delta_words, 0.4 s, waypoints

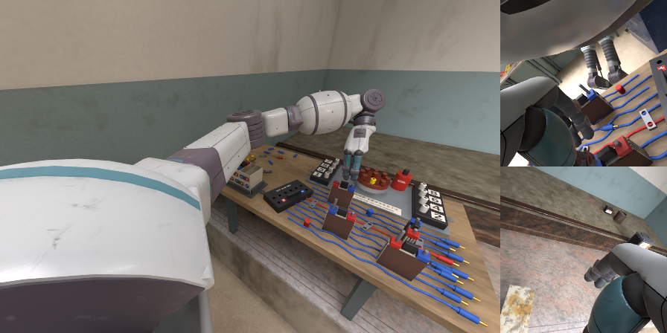R 677 136 -72, 0 100 0, 94 0 33, 119, tips 21 -14 152, 30 130 154, 6 130 155. L 366 342 517, 12 98 -13, 52 5 85, 16, tips 21 -39 153, 34 -76 155, 9 -76 155. Base. Head 70 31. Camera 495, 0 52 86, 100 0 0

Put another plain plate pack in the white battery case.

R up 1 L left 1 down 7 away 1 tipaway 0 open 6t501503500i500497500m500497500 B500500500
